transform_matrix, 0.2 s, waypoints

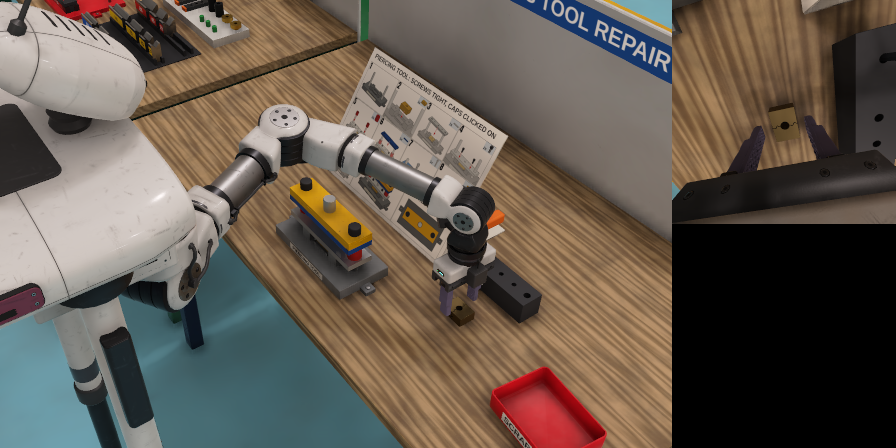R 745 -151 39, 0 0 -100, 100 0 0, 56. Base. Camera -26 -871 1140, 42 62 -66, 82 -57 -1
matrix: 0.002 1.000 0.002 0.745 1.000 -0.002 -0.002 -0.151 -0.002 0.002 -1.000 0.039; gripper: 0.056
base: 0.000 0.000 0.000

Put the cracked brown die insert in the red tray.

matrix: 0.002 1.000 0.002 0.746 1.000 -0.002 -0.002 -0.152 -0.002 0.002 -1.000 0.029
